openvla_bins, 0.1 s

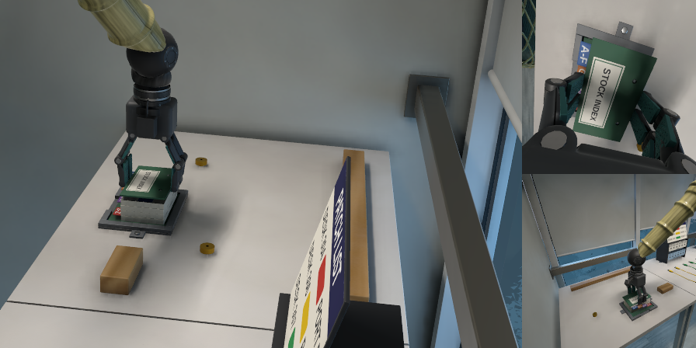R -196 7 1555, -6 92 39, 99 9 -8, 79. Base. Camera 698, 6 -92 -39

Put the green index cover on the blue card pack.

128 129 128 128 128 128 165 128 128 128
